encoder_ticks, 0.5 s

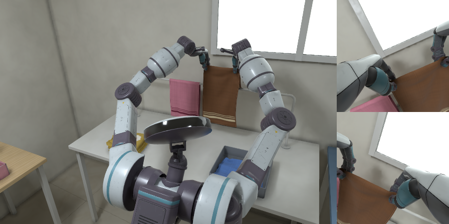R joints 142 16 -62 60 59 -79 43, 983 -7 1329, 28 19 -94, 96 0 28, 0, tips 21 48 153, 30 65 155, 6 63 155. L joints 151 32 -82 63 80 -68 36, 982 184 1328, 27 -19 -94, -96 -1 -28, 0, tips 22 -50 153, 30 -68 154, 6 -66 154. Torso joints 292. Base. Camera -554 -367 1816, 79 43 -44, 46 -89 -4
3663,2229,1337,2731,2715,1150,2538,0,21,48,153,30,65,155,6,63,155,3767,2417,1112,2767,2957,1270,2463,0,22,-50,153,30,-68,154,6,-66,154,292,0,0,2048

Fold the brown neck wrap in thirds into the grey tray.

3665,2297,1343,2841,2744,1102,2574,0,23,58,150,30,58,152,6,59,152,3787,2438,1115,2863,2947,1232,2539,0,23,-58,150,30,-62,152,6,-64,153,293,0,0,2048
